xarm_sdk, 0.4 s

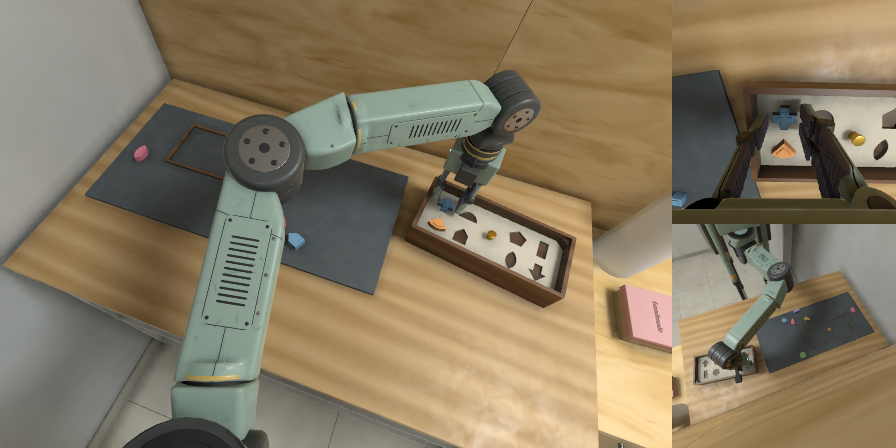R 795 -201 73, 0 0 -100, -14 -99 0, 40. Base. Camera 321 -78 660, 48 12 -87, 33 -94 5
arm.set_servo_cartesian([794.6, -201.1, 73.0, 179.9, -0.3, -8.0])
arm.set_gripper_position(284)
base.move(0.0, 0.0, 0.0)

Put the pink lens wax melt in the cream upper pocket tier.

arm.set_servo_cartesian([787.2, -145.3, 111.8, 180.0, -0.3, -7.9])
arm.set_gripper_position(192)
